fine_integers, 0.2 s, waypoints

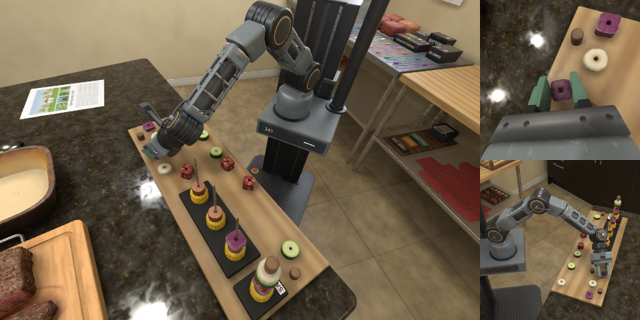R 568 -291 45, 3 -71 -70, -100 -4 0, 35. Base. Camera 908 151 552, -62 -27 -74, -45 89 5
56797,-29143,4529,17947,-17231,7547,3454,0,0,0

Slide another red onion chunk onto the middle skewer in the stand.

56640,-27719,7921,18547,-16749,7799,3167,1,0,2
